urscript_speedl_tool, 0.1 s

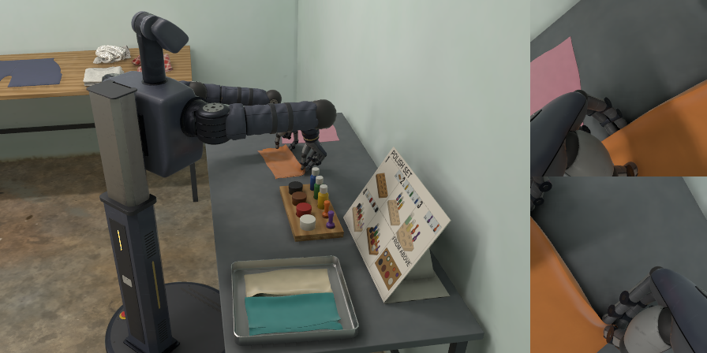R 147 1046 1861, -36 91 -19, 73 40 56, 0, tips 17 34 123, 24 46 124, 6 43 124, -10 43 56, -22 42 51. L 67 1047 2041, -27 96 -8, -90 -28 -32, 42, tips 15 -18 124, 24 -75 125, 6 -75 126, -10 -40 66, -21 -39 60. Base. Camera 1070, -1 50 86, 100 1 0

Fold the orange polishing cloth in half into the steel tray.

speedl(in_tool([0.000, 0.000, 0.000, 0.00, 0.00, 0.00]), a=5) # right
rq_move(255) # right
set_thumb([0.000, 0.000, 0.000]) # right
set_index([0.000, 0.000, 0.000]) # right
set_middle([0.000, 0.000, 0.000]) # right
set_ring([0.000, 0.000, 0.000]) # right
set_little([0.000, 0.000, 0.000]) # right
speedl(in_tool([-0.003, 0.024, 0.008, 0.00, 0.00, 0.00]), a=5) # left
rq_move(143) # left
set_thumb([0.000, 0.000, 0.000]) # left
set_index([0.000, 0.000, 0.000]) # left
set_middle([0.000, 0.000, 0.000]) # left
set_ring([0.000, 0.000, 0.000]) # left
set_little([0.000, 0.000, 0.000]) # left
set_base([0.000, 0.000, 0.00])
